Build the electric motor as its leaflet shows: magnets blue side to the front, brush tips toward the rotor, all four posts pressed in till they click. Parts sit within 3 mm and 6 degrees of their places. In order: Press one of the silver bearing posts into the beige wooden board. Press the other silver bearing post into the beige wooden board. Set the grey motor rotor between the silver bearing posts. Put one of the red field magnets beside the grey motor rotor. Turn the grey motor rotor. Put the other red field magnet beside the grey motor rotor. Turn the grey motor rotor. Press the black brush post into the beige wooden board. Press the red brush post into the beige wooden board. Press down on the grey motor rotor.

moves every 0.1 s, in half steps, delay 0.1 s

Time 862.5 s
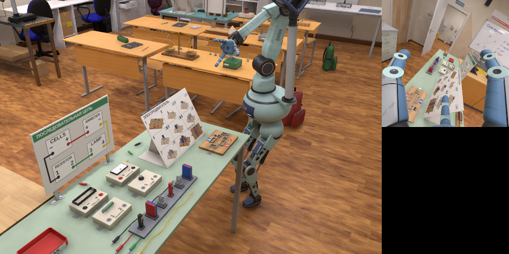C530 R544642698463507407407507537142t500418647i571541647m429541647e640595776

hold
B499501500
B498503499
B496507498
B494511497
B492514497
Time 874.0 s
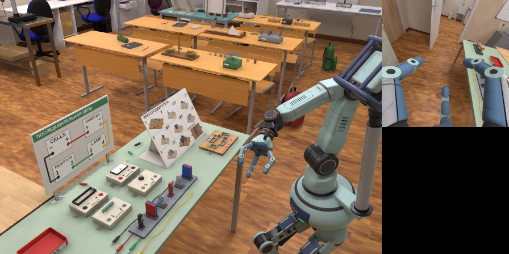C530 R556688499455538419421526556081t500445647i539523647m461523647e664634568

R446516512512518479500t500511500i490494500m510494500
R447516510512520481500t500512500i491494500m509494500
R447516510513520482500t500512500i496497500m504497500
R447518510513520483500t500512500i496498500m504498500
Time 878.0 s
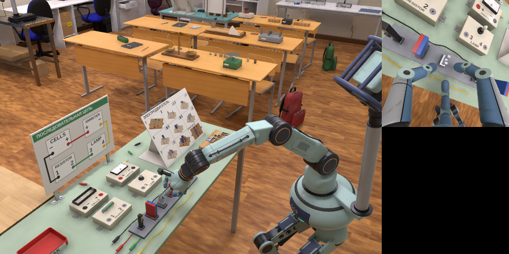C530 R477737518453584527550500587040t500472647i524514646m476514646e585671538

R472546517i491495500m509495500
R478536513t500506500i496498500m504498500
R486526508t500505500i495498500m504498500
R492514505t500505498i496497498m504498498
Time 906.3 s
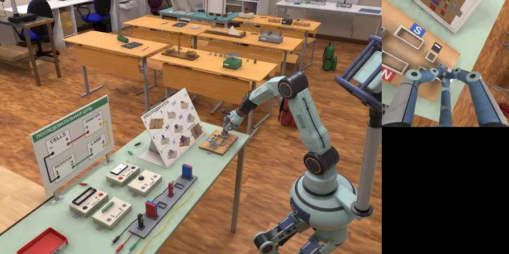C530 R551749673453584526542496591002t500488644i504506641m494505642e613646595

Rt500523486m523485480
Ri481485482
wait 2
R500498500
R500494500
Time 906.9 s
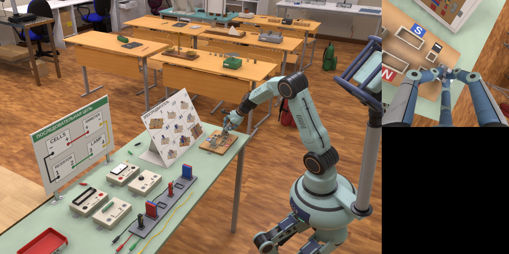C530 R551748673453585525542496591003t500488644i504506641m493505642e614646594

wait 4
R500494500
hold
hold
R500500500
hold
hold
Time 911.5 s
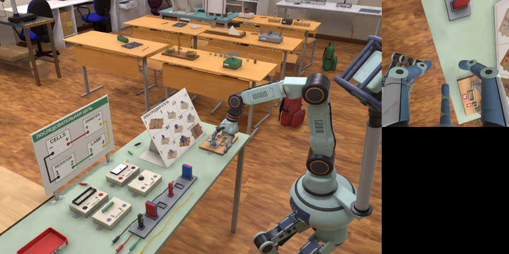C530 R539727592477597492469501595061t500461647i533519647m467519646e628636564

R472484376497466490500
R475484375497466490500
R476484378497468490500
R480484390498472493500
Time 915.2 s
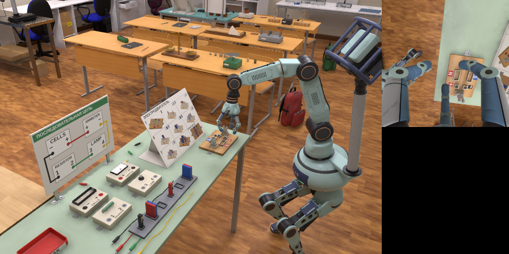C530 R551721627495599485437509577061t500461647i533519647m467519646e639641638

B474466493
B475467494
B476469494
B478472494
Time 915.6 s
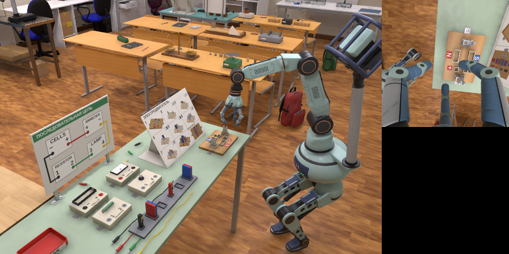C530 R557721648494599485439509579061t500461647i533519647m467519646e646641657

B480475494
B483478495
B485480496
B487483497
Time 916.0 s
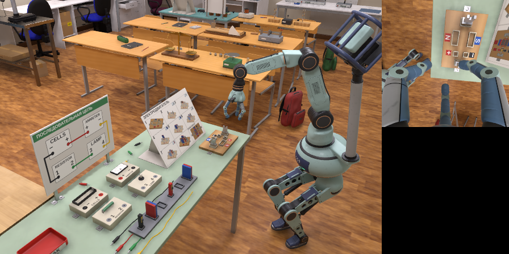C530 R562721663494599485440509580061t500461647i533519647m467519646e651641670

B489486497
B492490498
B495493499
B497497499
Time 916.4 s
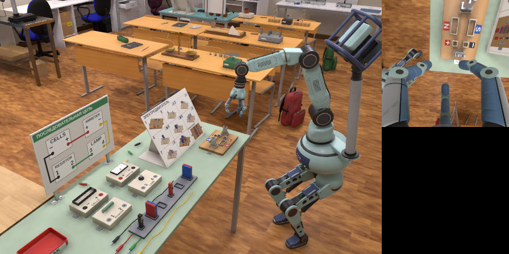C530 R565721671494599485441509580061t500461647i533519647m467519646e654641678

B499498499
B501497500
B501494500
B501490500
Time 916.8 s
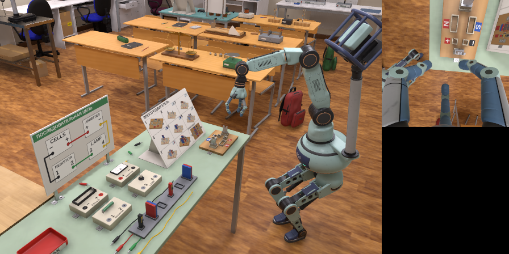C530 R565721673494599485441508580061t500461647i533519647m467519646e654641679

B502486500
B503483500
B503481500
B504478500
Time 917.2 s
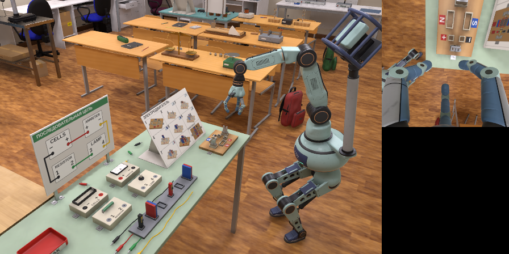C530 R562721678494599485441508580061t500461647i533519647m467519646e651640684

B504475500
B504473500
B505471499
B505468499
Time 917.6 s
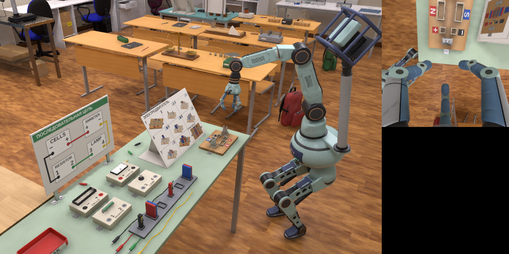C530 R558721688494599485441508580061t500461647i533519647m467519646e647641694

B505466500
B506465500
B506464500
B506462500
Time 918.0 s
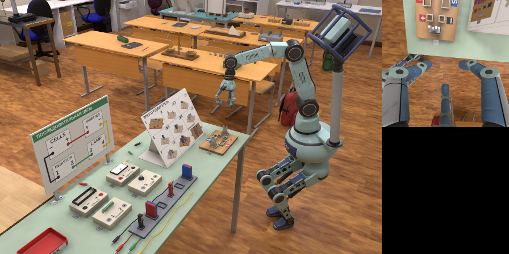C530 R552721701494599485441508580061t500461647i533519647m467519646e641641707

B506462500
B507461499
B507461499
B506460500
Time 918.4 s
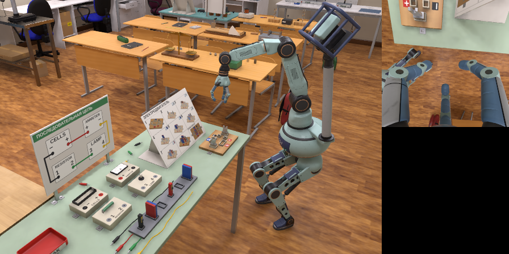C530 R545721716494599485441508580061t500461647i533519647m467519646e634641723

B506460500
B506461499
B507462499
B506464500
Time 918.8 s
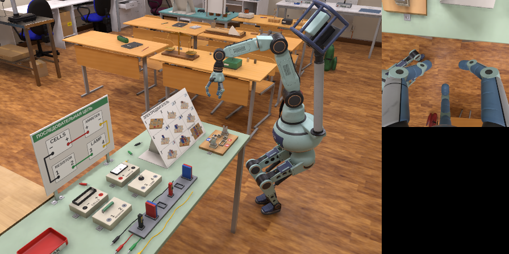C530 R537721732494599485441508581061t500461647i533519647m467519646e626641739

B506465500
B505466500
B505467500
B505469500
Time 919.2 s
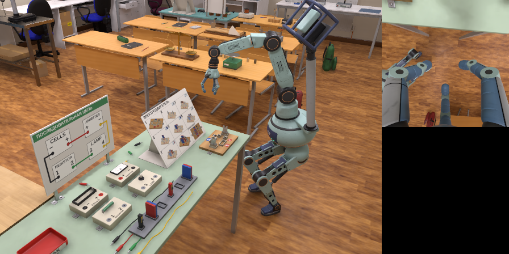C530 R531721747494599485441508581061t500461647i533519647m467519646e620641753

B505472499
B504475499
B504477500
B503480500
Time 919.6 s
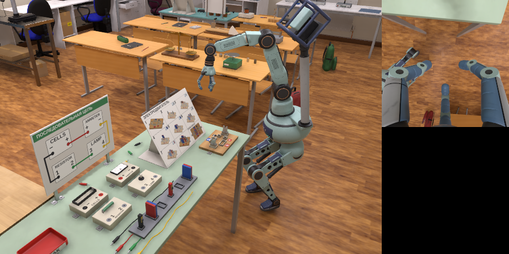C530 R525721758494599485442509581061t500461647i533519647m467519646e615641764

B503483500
B502486500
B502489500
B501493500
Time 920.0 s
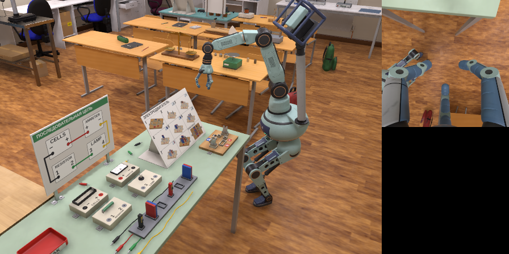C530 R522721765494599485442509581061t500461647i533519647m467519646e611641771

B501496500
B502498500
B509498502
B519497505
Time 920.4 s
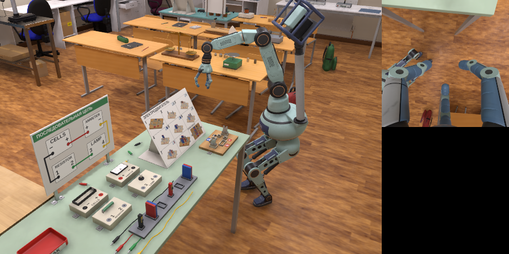C530 R521721767494599485442508581061t500461647i533519647m467519646e610641773

B531495508
B542493511
B551491513
B557490515
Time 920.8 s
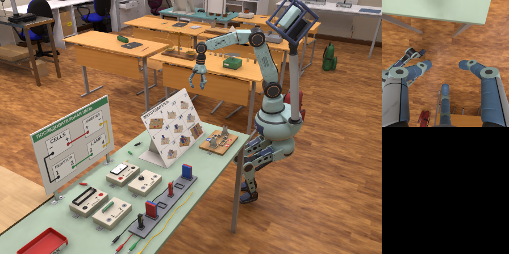C530 R509720763494599485440508579061t500461647i533519647m467519646e598640771

B562489516
B565489517
B565489517
B563489516
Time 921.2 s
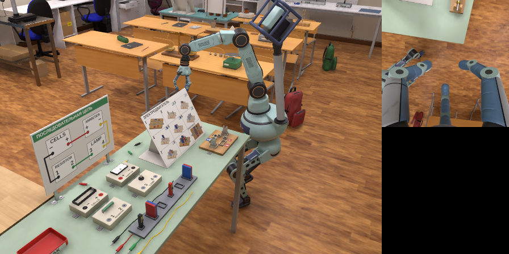C530 R483721754495599485436508576061t500461647i533519647m467519646e572640767

B559490515
B553491514
B545492512
B535494509
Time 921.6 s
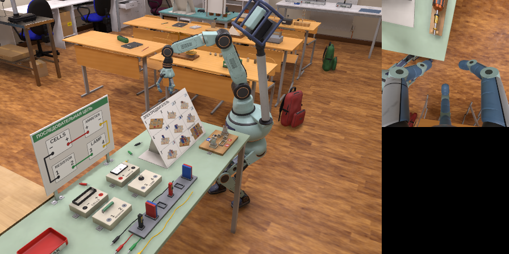C530 R455721743496599485432509573061t500461647i533519647m467519646e542641759

B525496506
B513498503
hold
hold
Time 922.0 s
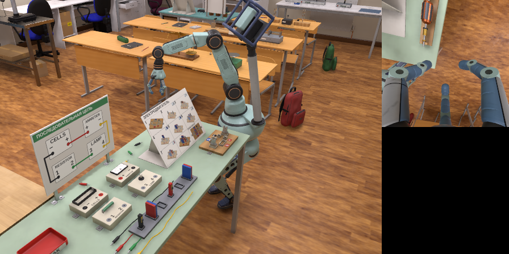C530 R447721739496599485431509572061t500461647i533519647m467519646e535641757

hold
hold
hold
hold
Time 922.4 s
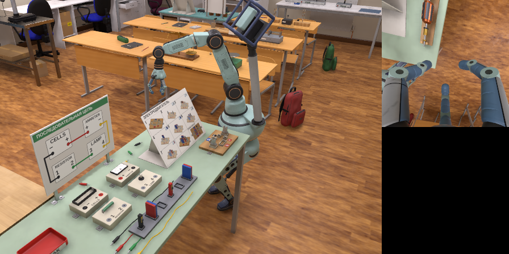C530 R447721739496599485431508572061t500461647i533519647m467519646e535641758

hold
R501502492500498500500
R501506481503496499500
R500512466504494500500
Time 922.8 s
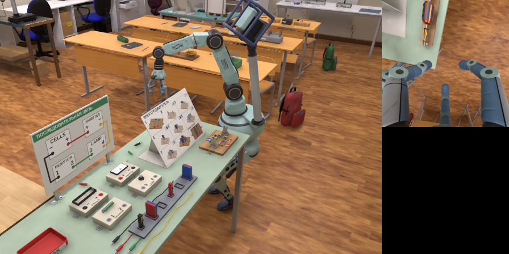C530 R448721738496599485430508571061t500461647i533519647m467519646e535641757

R500516449504490500500
R503522430507486498500
R504528416507482498500
R504532410509482499500
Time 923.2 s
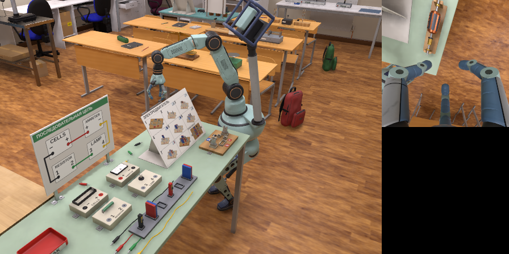C530 R448725726498599489425506565061t500461647i533519647m467519646e532642755

R507532408509482499500
R507536413509482499500
R506540423508482501500
R504542439506486500500
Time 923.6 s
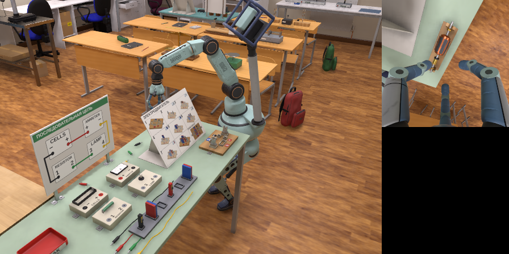C530 R449733707500600497416502555061t500461647i533519647m467519646e526647747

R503540458504490500500
R500528477502492501500
R501518487
R502508494500498500500
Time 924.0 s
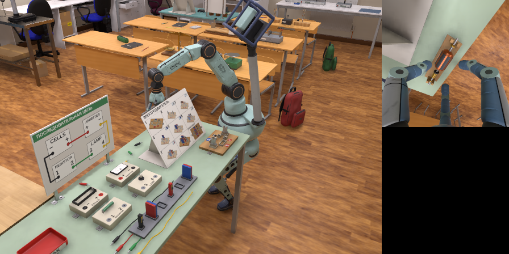C530 R450740699500600500413500548061t500461647i533519647m467519646e522651741

hold
R500500500
hold
R500502500
R500508500
R500518500
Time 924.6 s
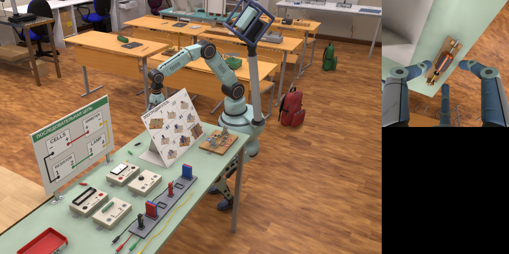C530 R450741698500600500412500548061t500461647i533519647m467519646e521651741

R499534502
R499546502500502500500
R500548500
R500540500t500506500i495497500m505497500
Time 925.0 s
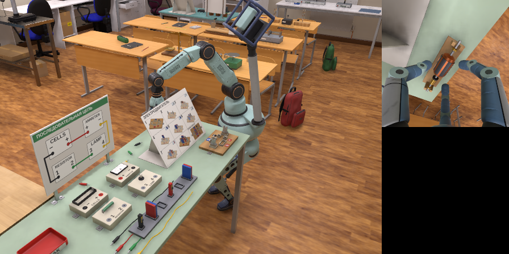C530 R450748699500600500413500549061t500461647i533519647m467519646e519653740

R500528500t500512500i489494500m510494500
R500516500t500512500m510494500
R500508500t500505500i496498500m504498500
Rt500505497i492494496m508495496
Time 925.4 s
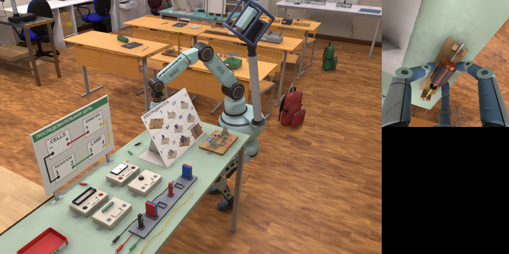C530 R450754699500600500413500549045t500470647i526516647m473516647e518655739

Rt500515493i480487489m520488490
Rt500524488i469481481m530482482
Ri471483482
hold
